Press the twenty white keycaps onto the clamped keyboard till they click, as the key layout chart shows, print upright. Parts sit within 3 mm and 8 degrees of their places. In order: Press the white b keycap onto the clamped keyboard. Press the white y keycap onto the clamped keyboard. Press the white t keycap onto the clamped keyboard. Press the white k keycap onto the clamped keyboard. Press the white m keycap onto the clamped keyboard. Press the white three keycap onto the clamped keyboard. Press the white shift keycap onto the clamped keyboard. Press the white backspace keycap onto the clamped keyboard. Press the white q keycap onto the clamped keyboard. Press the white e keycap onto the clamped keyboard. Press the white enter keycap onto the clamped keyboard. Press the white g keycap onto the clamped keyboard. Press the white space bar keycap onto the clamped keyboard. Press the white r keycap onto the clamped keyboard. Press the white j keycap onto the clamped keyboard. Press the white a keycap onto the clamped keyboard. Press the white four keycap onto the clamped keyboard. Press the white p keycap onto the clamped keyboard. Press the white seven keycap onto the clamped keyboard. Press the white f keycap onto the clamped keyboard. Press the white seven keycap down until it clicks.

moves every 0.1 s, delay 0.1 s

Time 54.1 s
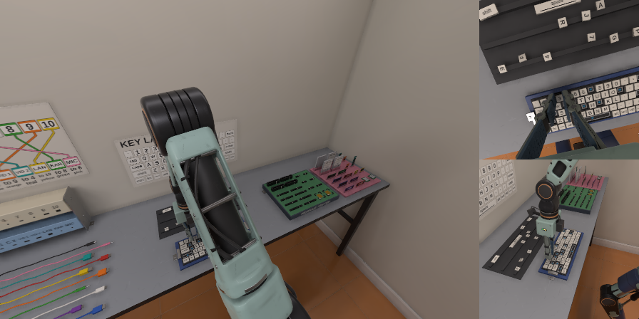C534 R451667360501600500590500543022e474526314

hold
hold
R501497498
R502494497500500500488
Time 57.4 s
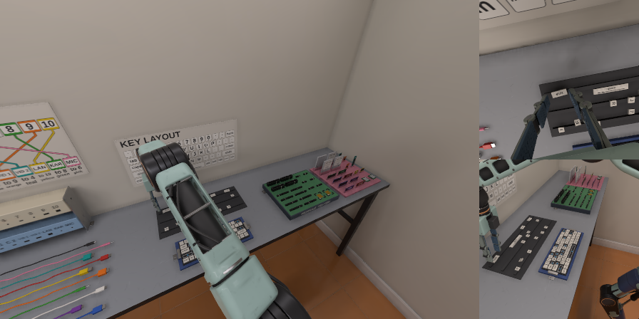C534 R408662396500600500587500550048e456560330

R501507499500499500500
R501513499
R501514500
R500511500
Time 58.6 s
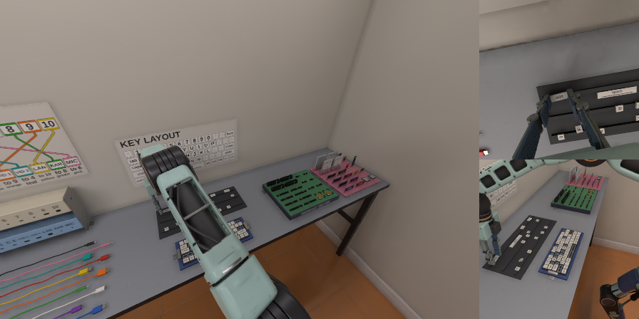C534 R409668396500600500586500551039e456563331

R500492500500500500494
R501485498
R508486489
R516490478500501500500
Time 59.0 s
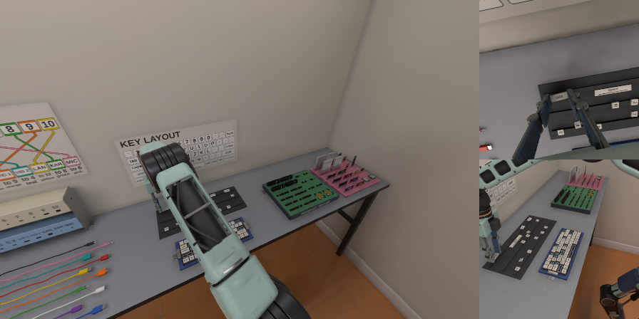C534 R409664395500600500586500551039e456560330

R522491468500502500500
R526491462
R528493461499502499500
R528496460499502499500
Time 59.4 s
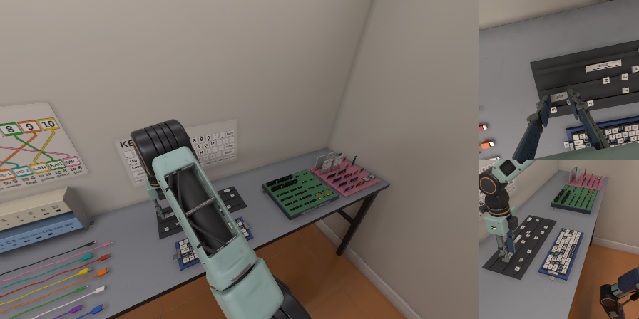C534 R419660380499600501587500549039e461543323

R528498460499502499500
R529499460499502499500
R528502460499502499500
R528504460499502499500
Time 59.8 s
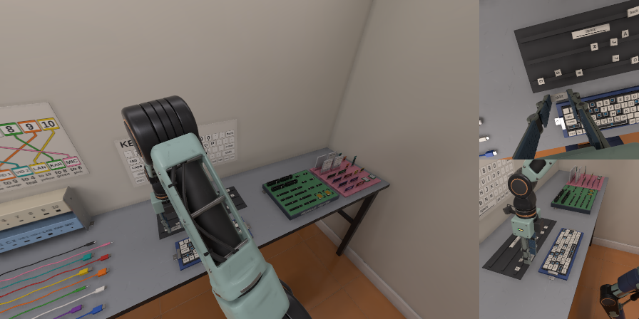C534 R432660363500600501589500546039e467529313

R528506460
R527507462499502500500
R522507468
R516506476
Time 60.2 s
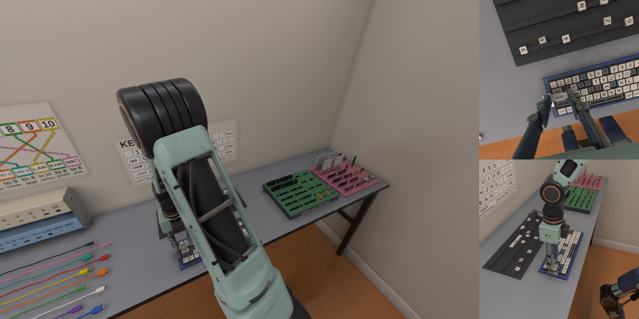C534 R444663346500600500590500544039e473522306

R509504487
hold
hold
hold
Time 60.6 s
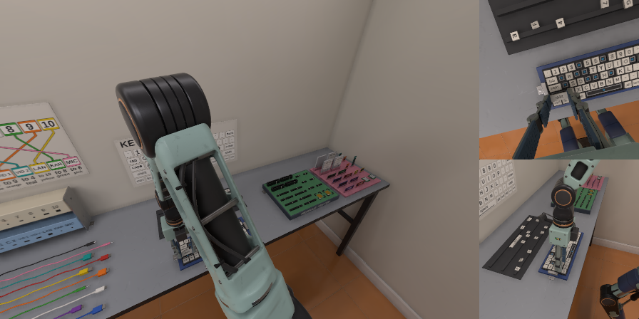C534 R447664341500600500590500544039e474520304

R500505499
R500509499
R500508500
R500503500500501500510
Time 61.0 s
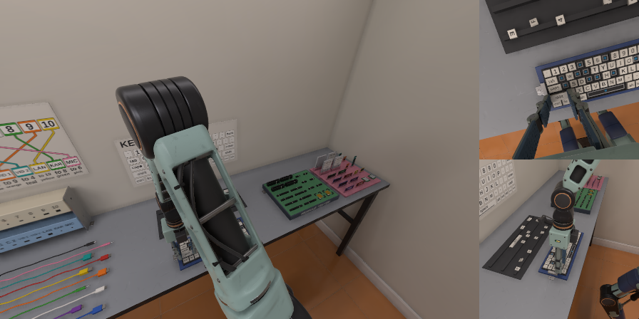C534 R447667341500600500590500544039e473521305

R500501500500501500506
R500500500
hold
hold
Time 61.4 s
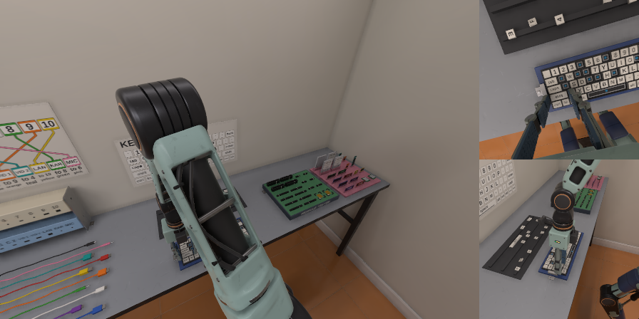C534 R447667341500600500590500543045e473522305

R500497500
R500494500500500500471
R500495500
hold
hold
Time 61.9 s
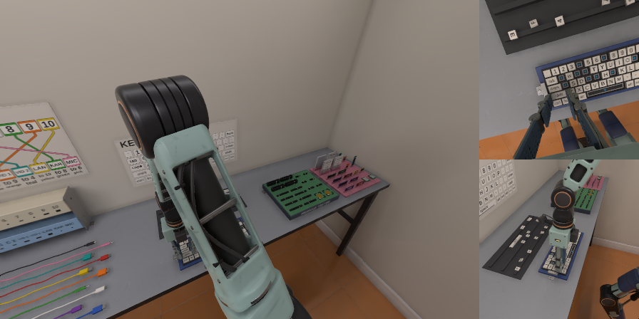C534 R447665341500600500590500543034e473521304

R500501500
R500508500
R500515499
R500511500
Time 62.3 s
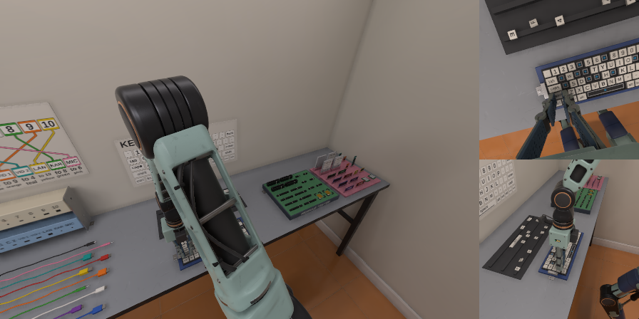C534 R447667341500600500590500543016e473521305

R500509500
hold
hold
R500500500
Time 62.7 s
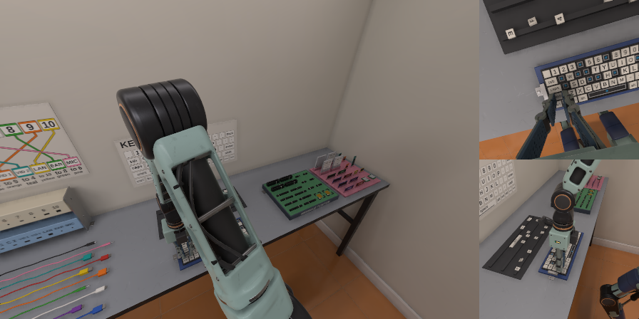C534 R447667341500600500590500543016e472522306

R501492502500499500518
R503488514
R505488528
R506491540
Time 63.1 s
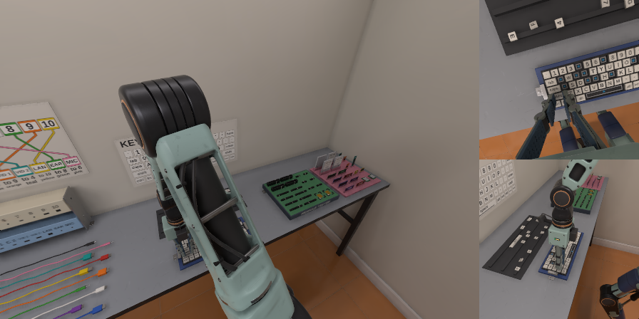C534 R448664343500600500590500543023e474521306

R508492548500499500500
R509493550
R509493551501499500500
R509495551501499500500
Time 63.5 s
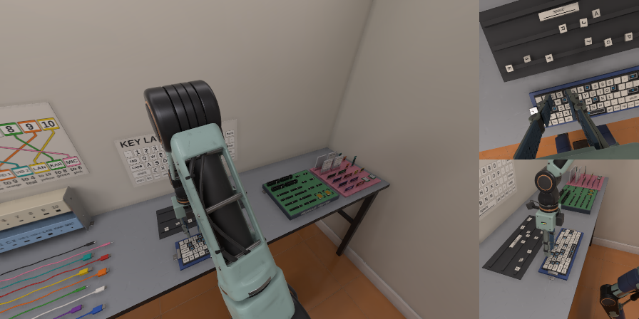C534 R451661363500600499590500544034e477524313

R509497550501499500500
R510499551500499500500
R509501550500499500500
R509502551501499500500
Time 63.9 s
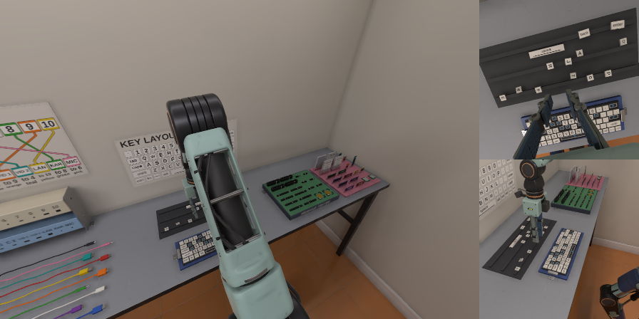C534 R455659385500600499589500546034e480532324

R509503550
R509505551501499500500
R508506548
R507506541501499500500
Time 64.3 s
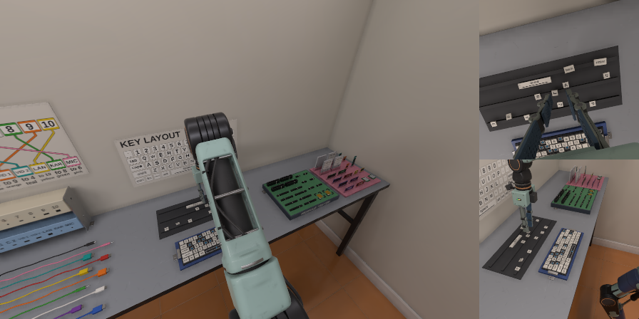C534 R459660408500600499588500547034e481546337

R505506531
R502503516
R500501505
hold
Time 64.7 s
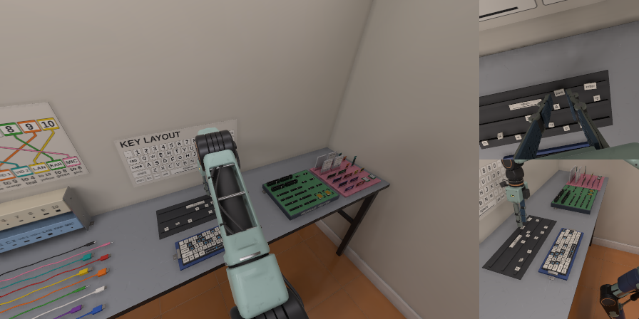C534 R461662421501600499588500548034e483558344

hold
R501507500501499500500
R501514500
R501515500
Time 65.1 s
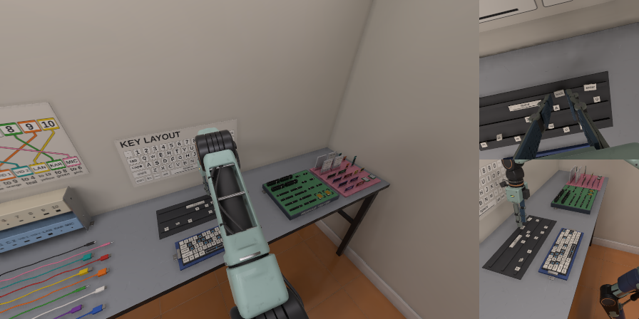C534 R462663421500600500587500548034e483558344

R500511500
R500506500
hold
R500501500
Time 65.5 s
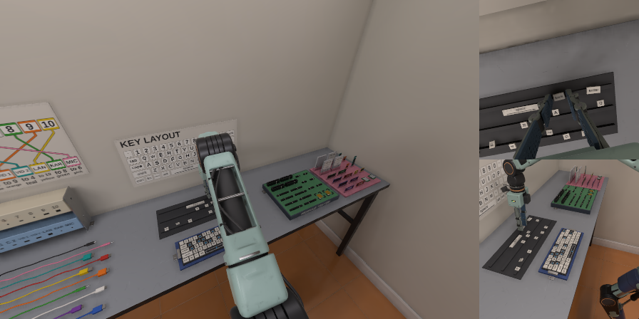C534 R462668421500600500587500549034e483560345

R500501500500500500487
hold
hold
hold
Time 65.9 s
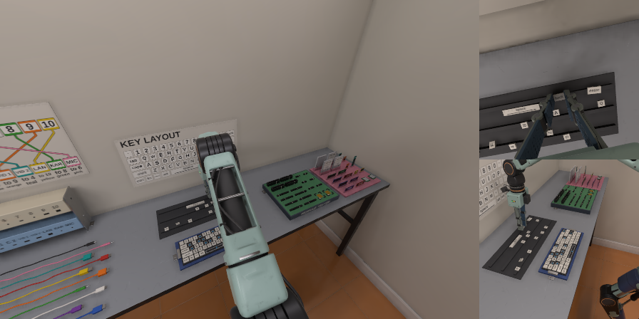C534 R462668421500600500587500549025e483561345

R500499500
R500492500500500500494
R501484499
R508484490
R516489480499501500500
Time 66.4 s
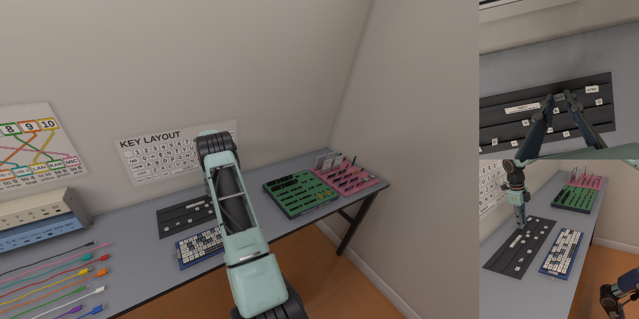C534 R462666421500600500587500549025e483558344

R523491472
R527491466499502500500
R529493463
R529496463499501500500
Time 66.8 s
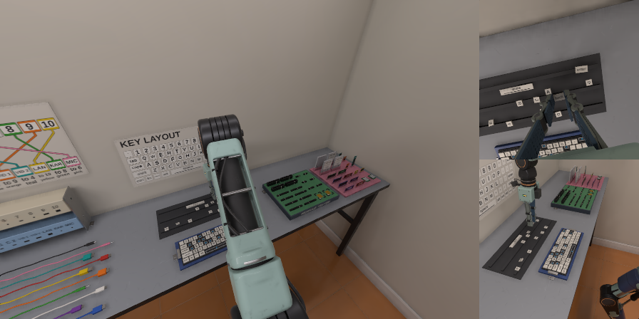C534 R471661410500600500588500547025e488544338

R529500464499502500500
R529503464
R529505464499502499500
R528508465
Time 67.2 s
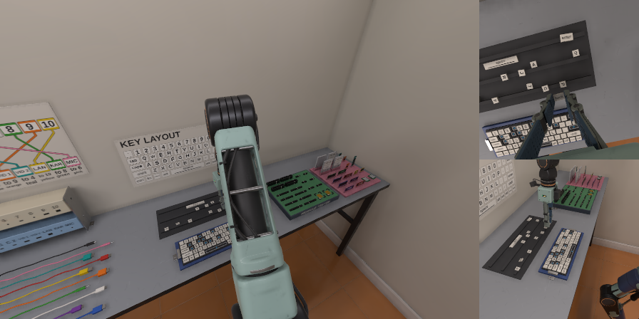C534 R484660394499600500589500545025e494532330

R523508470500501500500
R517507478500501500500
R509505489
R502502497
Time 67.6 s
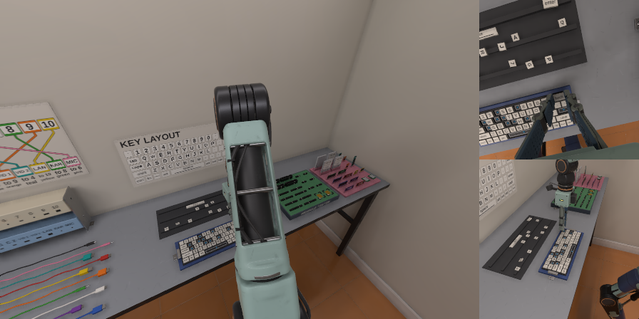C534 R494664381500600501590500543025e499526325

hold
hold
R501505500
R501509500
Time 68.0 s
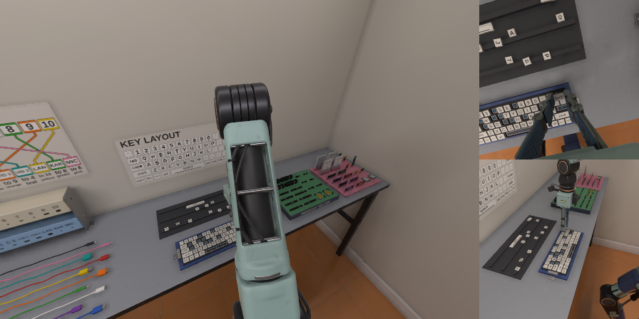C534 R495664380500600500590500543025e499526325

R500507500
R500503500500500500510
R500501500500500500505
hold
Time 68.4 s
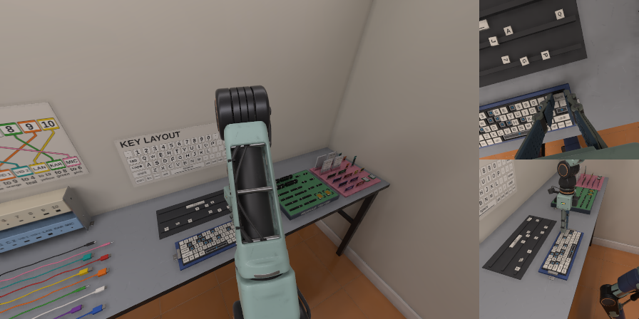C534 R495667380500600500590500543025e499528327

hold
hold
R499497500
R500494500500500500484
R500495500
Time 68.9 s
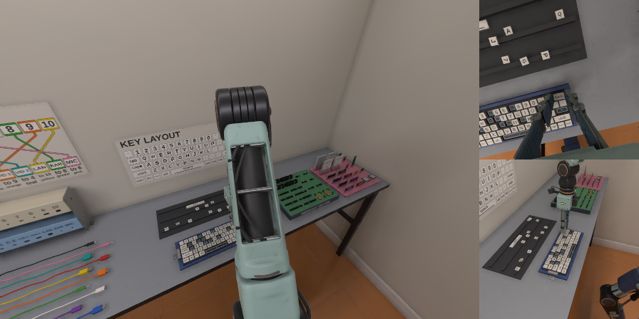C534 R495667380500600500590500543030e499528326

hold
hold
R500502500
R500508499
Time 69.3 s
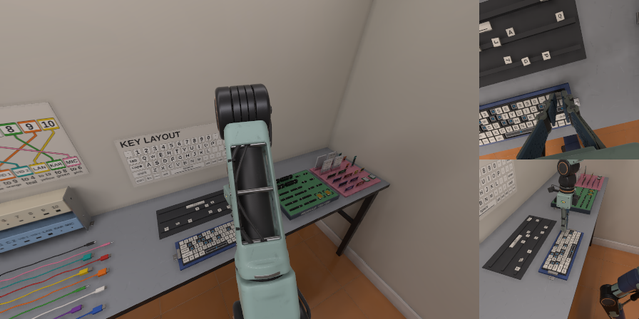C534 R495665380500600500590500543014e499527326

R500514499
R500511500
hold
hold
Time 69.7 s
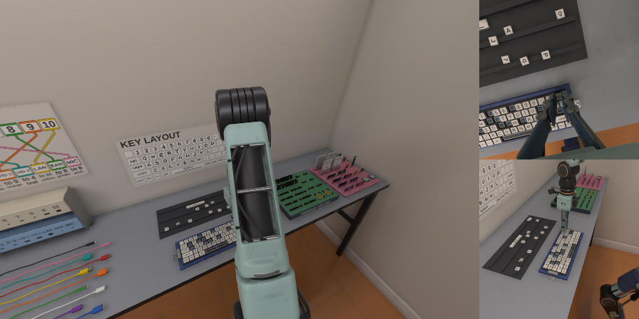C534 R495667380500600501590500543014e499528328

R500500500
R500492502500500500511
R498486513
R496485526
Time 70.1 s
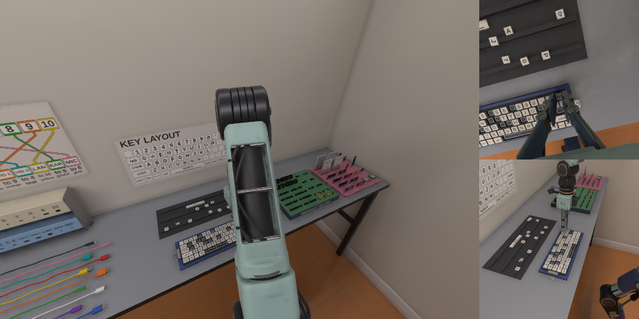C534 R495666380500600500590500543016e499527326

R493489538500499500500
R491491545
R491494547500499500500
R491498548
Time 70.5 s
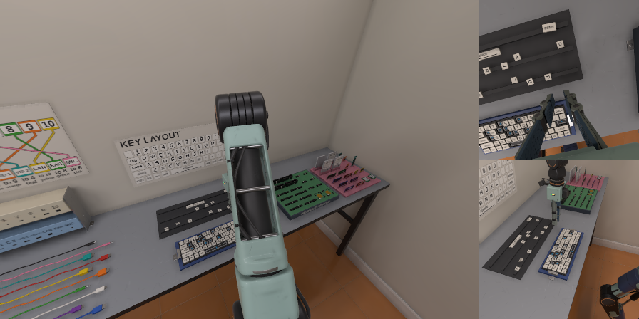C534 R492660395500600500590500544024e498532331

R491503548501499500500
R491507545501499500500
R493509538501499500500
R495509529501499500500
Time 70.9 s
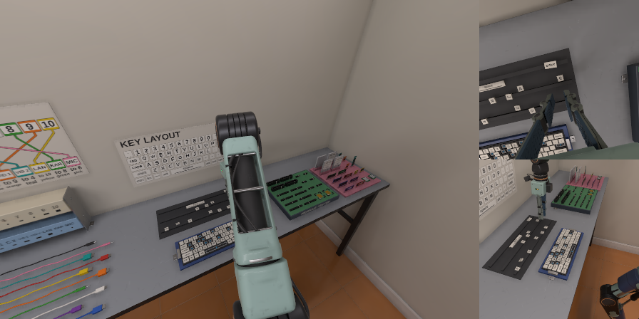C534 R488661416500600499589500545024e496547342

R497505515
R499501505
hold
hold
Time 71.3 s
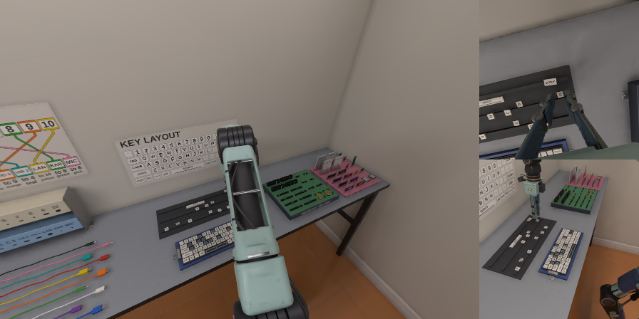C534 R487663424500600499589500546024e496555346

R501509501
R501518502500499500500
R501518501
R501512500
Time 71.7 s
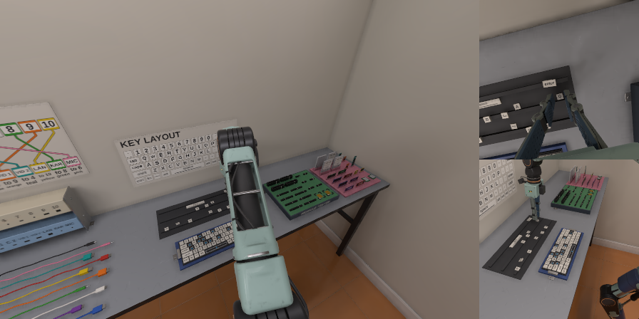C534 R487667424500600500588500547024e496557347

R500505500
R500502500
R500501500500500500490
R500501500500500500490
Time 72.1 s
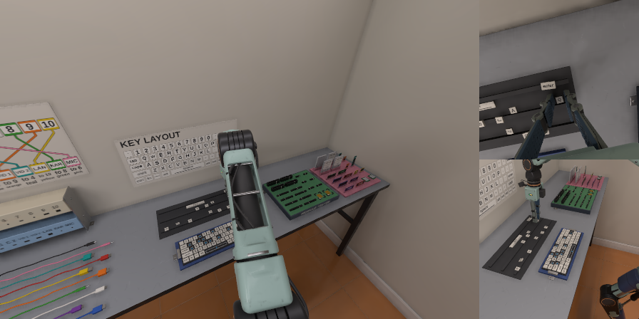C534 R487670424500600500588500547024e496559348

R500501500500500500490
R500501500500500500492
hold
hold
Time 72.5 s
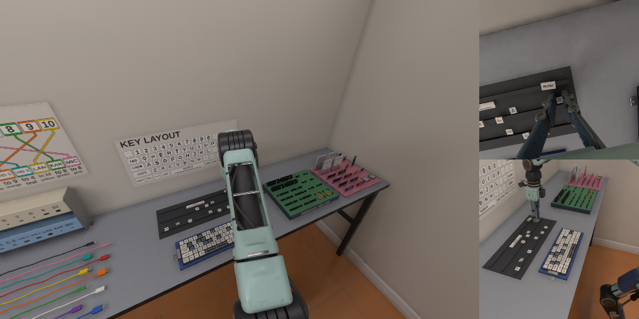C534 R487670424500600500588500547016e496559348

R500499500500500500494
R500489500
R499478498
R493479488
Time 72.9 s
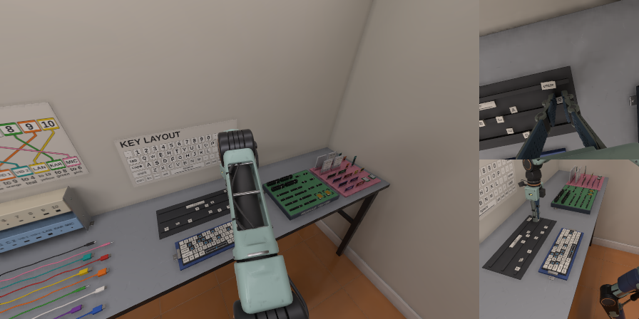C534 R487669424500600500588500547015e496558347

R486488475500501500500
R479492465
R476493458
R474494456
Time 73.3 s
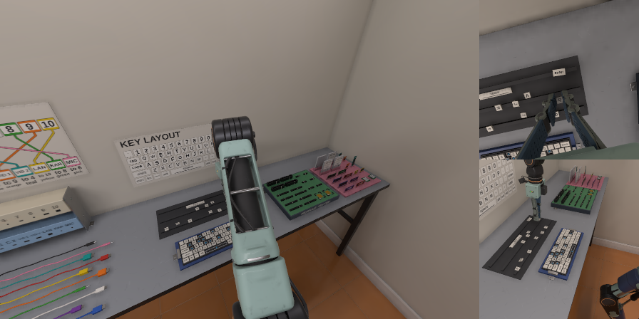C534 R481662414500600501589500546015e493546340

R474495455499501500500
R474496456
R474498455499501500500
R475500456
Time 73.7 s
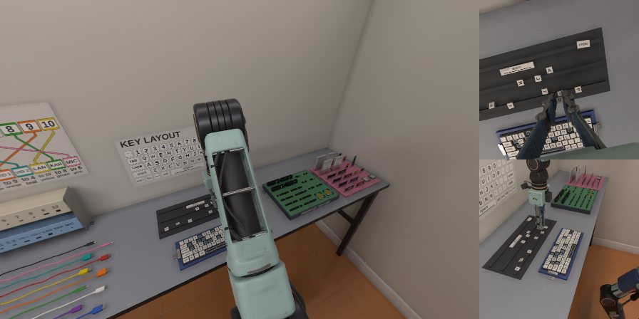C534 R472660397500600501589500545015e487534329

R475502456
R474503455499501500500
R474504455
R473506455
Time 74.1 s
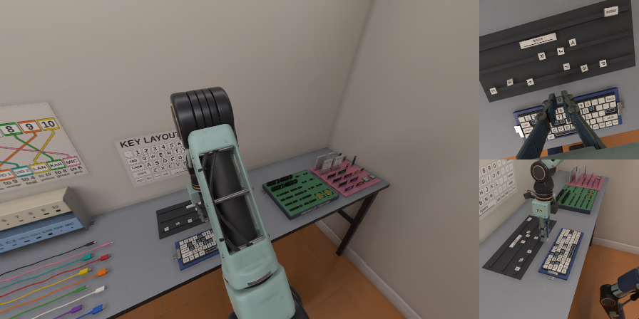C534 R459661375500600501590500544015e481527319

R475507456
R479507463499501500500
R485506475
R492504487
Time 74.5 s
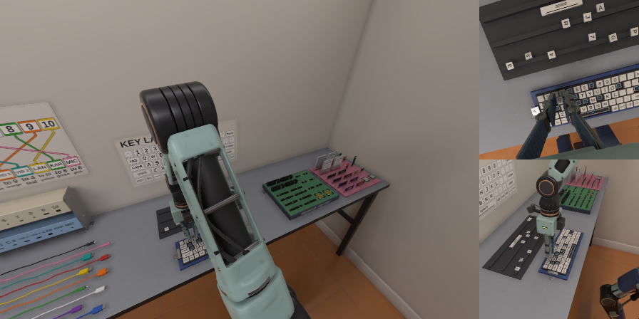C534 R448663356500600500590500543015e475524311

hold
hold
R500499500
R500500500
